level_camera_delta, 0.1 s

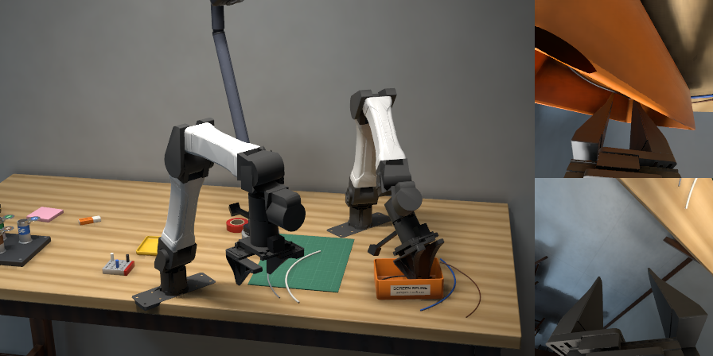R -49 796 1548, 1 100 -1, 81 0 59, 75. L 331 922 1737, 36 77 -52, 82 0 57, 32. Camera 952, -1 35 94, 100 3 0

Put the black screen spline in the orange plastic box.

R500500500 L500497498487506493500
